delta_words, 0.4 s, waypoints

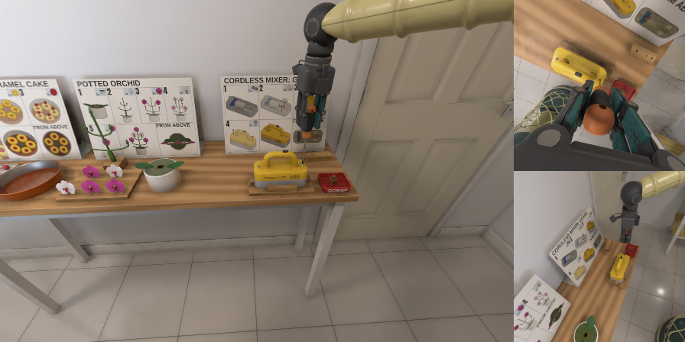R 149 277 600, 0 100 1, 97 0 23, 30. Camera 516, 0 61 79, 100 0 0

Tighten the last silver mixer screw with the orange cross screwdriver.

R left 1 down 4 away 1 cw 53 tipleft 1 close 9
